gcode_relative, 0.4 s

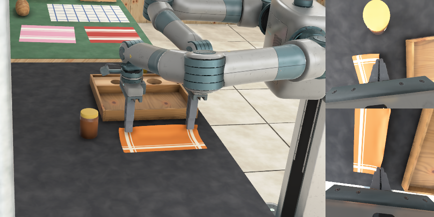R 407 103 32, 0 0 -100, 13 -99 0, 2. L 615 130 30, -1 0 -100, 13 -99 0, 2. Base. Camera 776 1688 835, -15 -89 -42, -99 13 9

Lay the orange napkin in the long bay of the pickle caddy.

T1 G91 G1 X2.1 Y-19.4 Z78.3 A0.0 B0.0 C0.0 S0.0
T2 G91 G1 X1.5 Y-19.7 Z78.5 A0.0 B0.0 C0.0 S0.0
